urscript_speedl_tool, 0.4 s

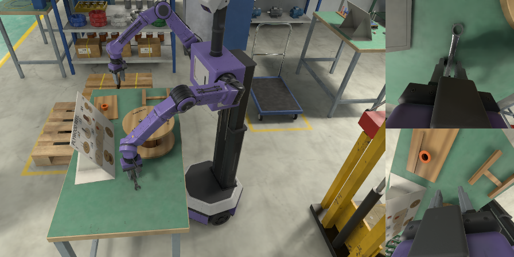R -411 904 1464, 0 100 0, 60 0 80, 40. L -259 1107 901, 0 100 1, 92 0 38, 28. Base. Camera 1981, 2 66 75, 100 -3 0

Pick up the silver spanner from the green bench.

speedl(in_tool([0.000, 0.000, 0.000, 0.00, 0.00, 0.00]), a=5) # right
rq_move(146) # right
speedl(in_tool([0.000, 0.000, 0.000, 0.00, 0.00, 0.00]), a=5) # left
rq_move(254) # left
set_base([0.000, 0.000, 0.000])
